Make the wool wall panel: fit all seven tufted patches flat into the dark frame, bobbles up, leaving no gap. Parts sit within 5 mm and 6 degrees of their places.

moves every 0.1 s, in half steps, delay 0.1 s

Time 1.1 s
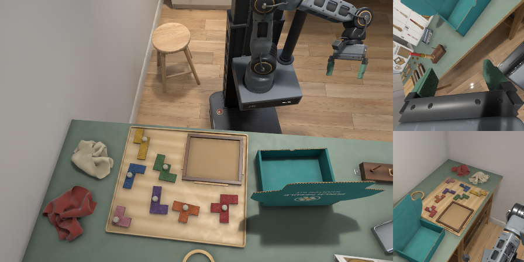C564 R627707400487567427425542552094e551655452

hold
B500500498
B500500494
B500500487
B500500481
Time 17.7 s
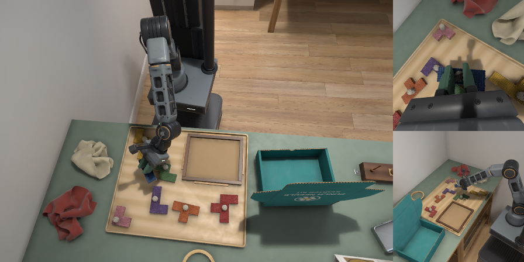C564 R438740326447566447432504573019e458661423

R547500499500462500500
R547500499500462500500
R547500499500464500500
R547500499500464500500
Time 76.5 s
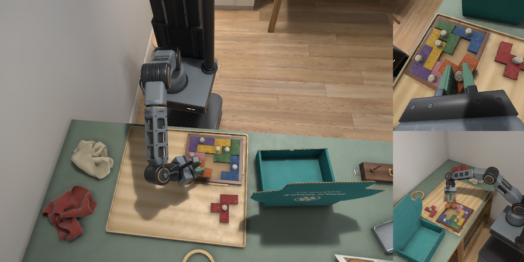C564 R489746328568564536547499412020e456688390

R499530504502486501500
R500528500500496500500
R498516500
hold
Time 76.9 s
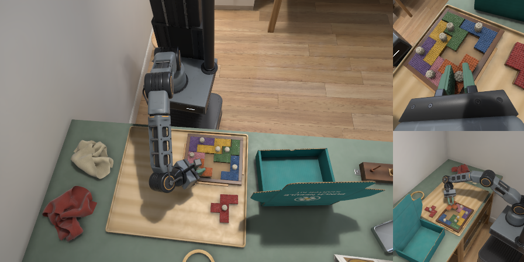C564 R489752329564564543555501417020e456692388

hold
hold
hold
R502504500502500500500
R502508500
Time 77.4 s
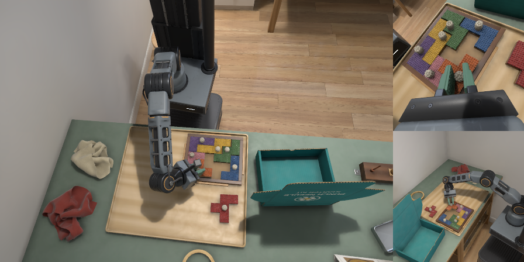C564 R489753329564564543555501417020e456692388

R500510500
R500510502
R500512500
R500512500
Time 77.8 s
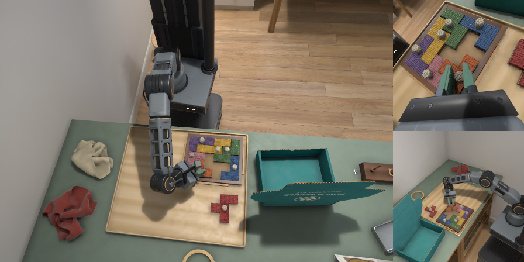C564 R490755329564564543555501417020e456693387

R496512499
R493510497
R495508497
hold
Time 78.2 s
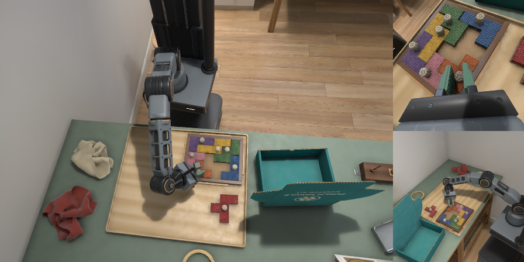C564 R489758329564564543555501417020e456694386

R500502500
hold
hold
hold
R500500500500500500510
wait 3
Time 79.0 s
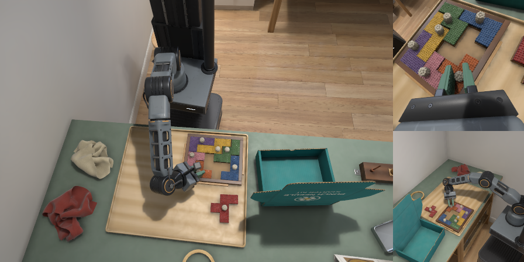C564 R489758329564564543555501417020e456694386

hold
hold
hold
hold
R501470498500504500500
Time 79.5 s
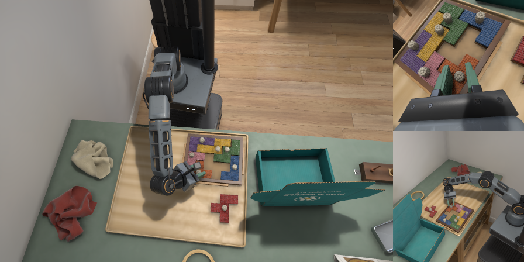C564 R489758329564564543555501417030e456694386

R506442492500508500511
R512444483500520500500
R520462471500532502500
R523478466500536502500
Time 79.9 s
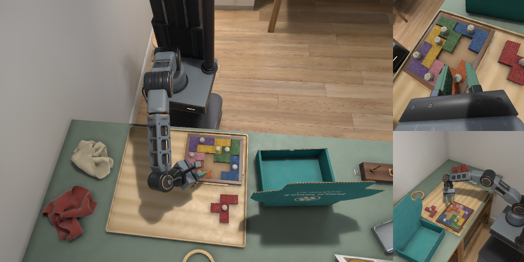C564 R491747325569564533542502409039e456689389

R525488466498536500500
R525496466498536500500
R523496466498536500500
R521498466499536502500
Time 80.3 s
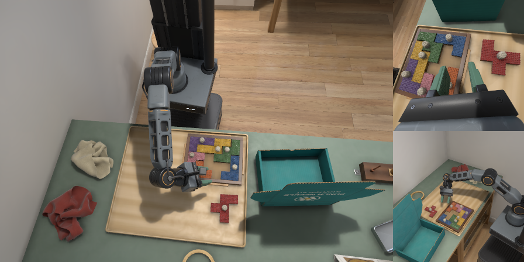C564 R497746317575565512515501401041e457686391

R521500466500538502500
R521500466500538500500
R519500469498536500500
R518498469499536502500
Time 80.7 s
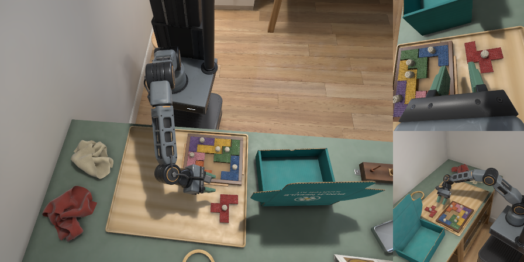C564 R501746310575566491487501401041e459683394

R519498469500536502500
R518500469500536502500
R518498469499538502500
R518498469500538500500
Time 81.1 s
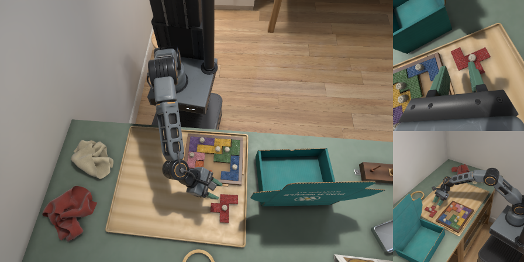C564 R505746303568567471460501409041e462681396

R519500467500536500500
R519502465500536502500
R519502467500536502500
R521506464500536502500
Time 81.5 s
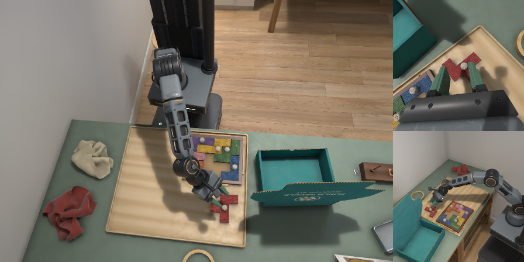C564 R510746294555568452433501425041e466682396

R521512466500536502500
R513522476500532500500
R506526488500524500500
R501518494500514500500
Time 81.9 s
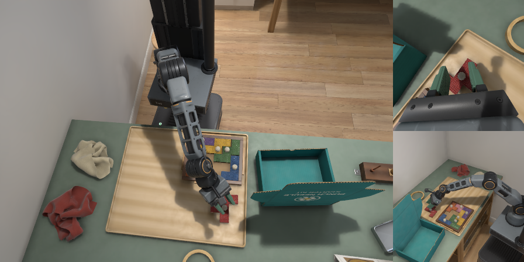C564 R513751290543569442419501441041e471684395

hold
hold
R498518500500502502500
R500536498500506502500
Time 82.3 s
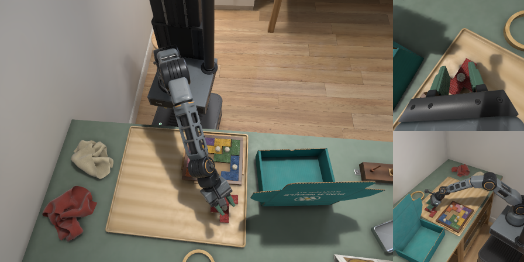C564 R513753290542569441418501443041e471685395

R500540498
R500530500
R498520500
R500512500
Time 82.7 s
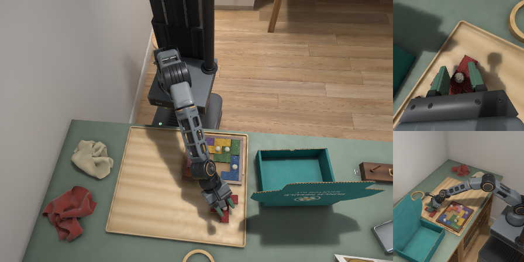C564 R513760289541569440417501444041e472687393

R500506500
hold
hold
R500500500500500500460
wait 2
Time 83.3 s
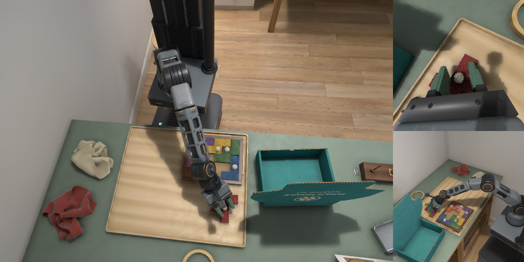C564 R513760289541569440417501444041e472688393

hold
hold
hold
hold
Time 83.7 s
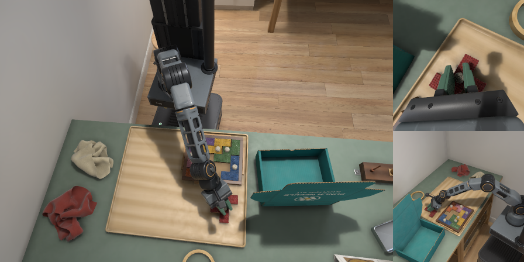C564 R513760289541569440417501444020e472688393

hold
hold
hold
R500464500
R500428502500498500500
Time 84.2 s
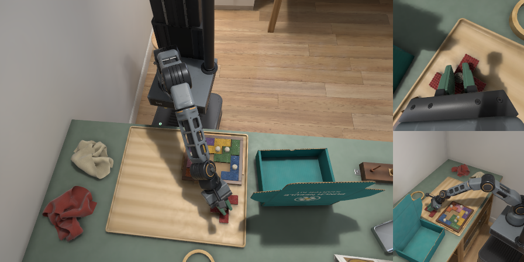C564 R513760289541569441417501444019e472687394

R500416508500488500500
R499426513500476500500
R499442523500468500500
R501456533500464500500
